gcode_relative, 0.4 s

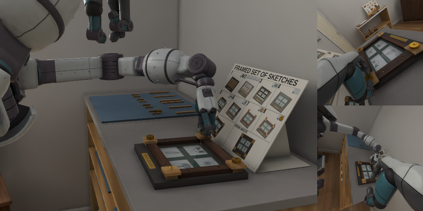R 342 -444 384, 0 0 -100, 71 71 0, 16, tips 24 32 133, 26 84 135, 8 55 93. L 756 -123 43, 1 -2 -100, 23 97 -2, 8, tips 24 -38 133, 26 -77 135, 9 -55 79. Base. Camera 167 -1109 427, 38 90 -24, 92 -39 0

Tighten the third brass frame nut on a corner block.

T1 G91 G1 X0.0 Y0.0 Z0.0 A0.0 B0.0 C0.0 S16.4
T2 G91 G1 X-1.8 Y-2.0 Z0.3 A-0.4 B0.2 C-33.4 S0.0
T2 M100 (index) -0.5 -0.6 1.0
